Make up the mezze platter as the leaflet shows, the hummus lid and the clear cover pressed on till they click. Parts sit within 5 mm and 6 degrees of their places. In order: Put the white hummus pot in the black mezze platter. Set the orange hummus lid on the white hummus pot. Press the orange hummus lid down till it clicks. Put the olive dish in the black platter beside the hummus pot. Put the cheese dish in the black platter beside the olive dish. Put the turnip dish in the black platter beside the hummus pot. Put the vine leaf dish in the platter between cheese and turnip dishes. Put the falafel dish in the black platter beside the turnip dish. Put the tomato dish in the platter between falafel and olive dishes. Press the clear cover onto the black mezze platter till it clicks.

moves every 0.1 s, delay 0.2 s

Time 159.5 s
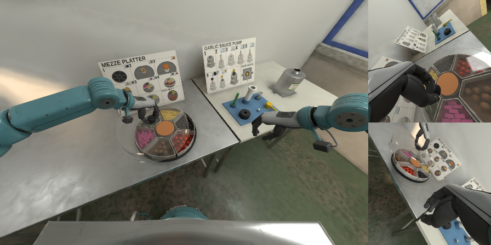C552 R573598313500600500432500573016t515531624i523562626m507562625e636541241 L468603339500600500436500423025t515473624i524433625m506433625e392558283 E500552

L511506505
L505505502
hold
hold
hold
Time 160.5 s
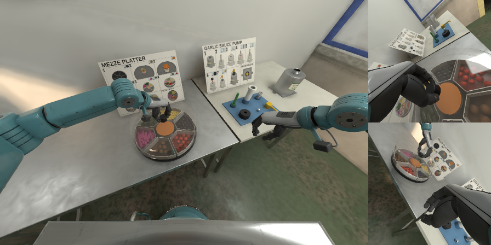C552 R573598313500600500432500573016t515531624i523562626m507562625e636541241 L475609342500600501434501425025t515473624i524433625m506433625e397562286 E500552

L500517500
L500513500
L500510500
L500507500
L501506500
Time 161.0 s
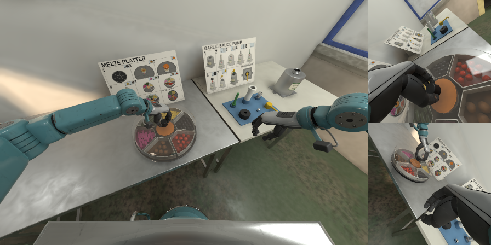C552 R573598313500600500432500573016t515531624i523562626m507562625e636541241 L475618342500600501434501425025t515473624i524433625m506433625e398565285 E500552

L500504500
hold
L499500500
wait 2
L499503500
L500506500
L499508500
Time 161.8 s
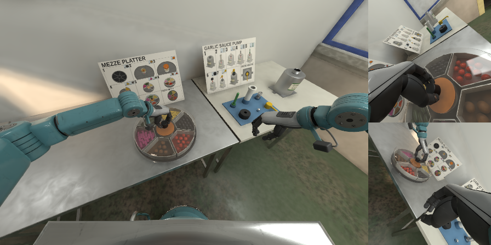C552 R573598313500600500432500573016t515531624i523562626m507562625e636541241 L476619342500600501434501425025t515473624i524433625m506433625e398566284 E500552

L499511500
L499513500
L499516500
L498518499
L498520499
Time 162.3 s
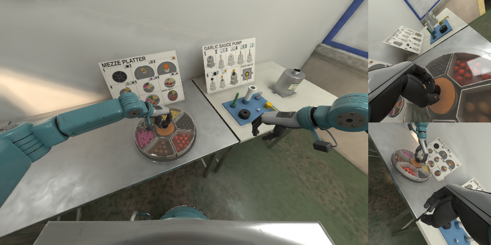C552 R573598313500600500432500573016t515531624i523562626m507562625e636541242 L476620343501600502434502425025t515474624i524434625m506433625e399567285 E500552

hold
hold
L498515499
L498511499
L498506500
L498502500e499496501
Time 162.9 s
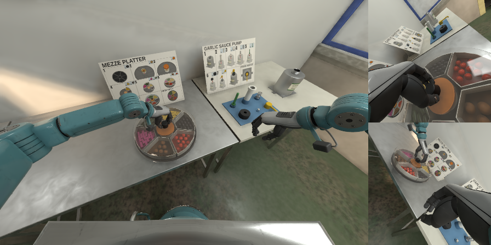C552 R573598313500600500432500573016t515531624i523562626m507562625e636541242 L476620343501600502434502425026t514475624i524434625m506434624e399567285 E500552

L498498500
L498496500
L499496500
hold
hold
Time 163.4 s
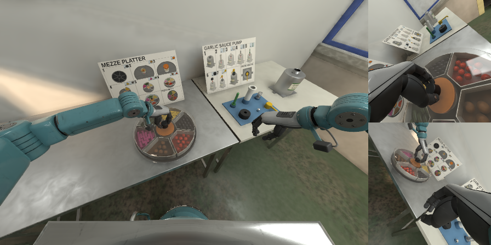C552 R573598313500600500432500573016t515531624i523562626m507562625e636541241 L476620342500600501434501425025t515473624i524433625m506433625e398566285 E500552

Lt501487497i499507499m500507498
Lt500501500i500501500m500501500
Li500499500m500499500
Lt500501500i500499500m500499500
Lt500502499i500498499m500498499
Lt500503500i500498500m500497500
Lt500509500i499491500m500492500
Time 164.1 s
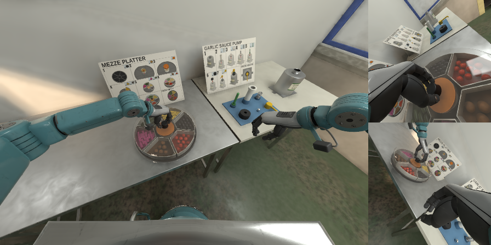C552 R573598313500600500432500573016t515531624i523562626m507562625e636541241 L476619342500600501434501425030t515475624i524430626m506430626e398566285 E500552

Lt500510500i499490500m500491500
Li500493500
Lt500504500
hold
hold
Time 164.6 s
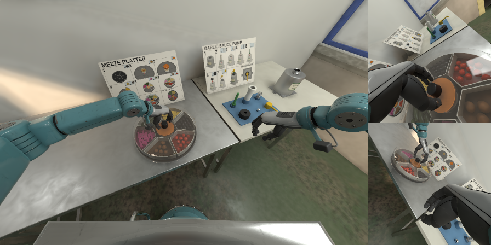C552 R573598313500600500432500573016t515531624i523562626m507562625e636541241 L476619342500600501434501425050t515486624i524421626m506421626e398565285 E500552

L500496500
L500488500
L498477499
L495467498
L487463494
L477465489
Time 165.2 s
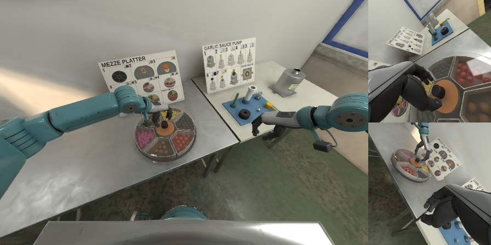C552 R573598313500600500432500573016t515531624i523562626m507562625e636541241 L475610342500600501434501425050t515486624i524421626m506421626e396562285 E500552

L468470485
L462475483
L461478483
L462480483
L466482484
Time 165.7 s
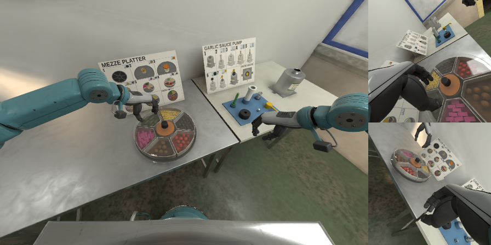C552 R573598313500600500432500573016t515531624i523562626m507562625e636541241 L458594334500600502434501425050t515486624i524421626m506421626e382553274 E500552

L471485486
L478488490
L484492494
L491495496
L496498498
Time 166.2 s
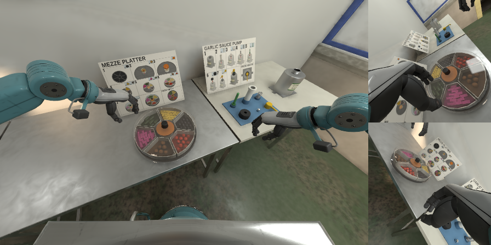C552 R573598313500600500432500573016t515531624i523562626m507562625e636541241 L444587328500600501434501425050t515486624i524421626m506421626e373547262 E500552

hold
hold
hold
hold
hold
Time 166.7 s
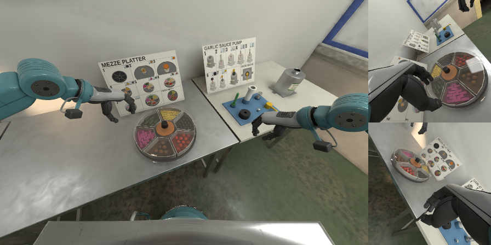C552 R573598313500600500432500573016t515531624i523562626m507562625e636541241 L443586327500600501434501425050t515486624i524421626m506421626e373547261 E500552

hold
hold
hold
hold
hold
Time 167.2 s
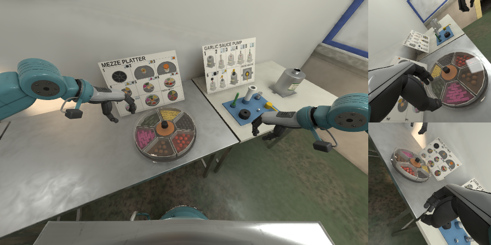C552 R573598313500600500432500573016t515531624i523562626m507562625e636541241 L443586327500600501434501425050t515486624i524421626m506421626e373547261 E500552

done
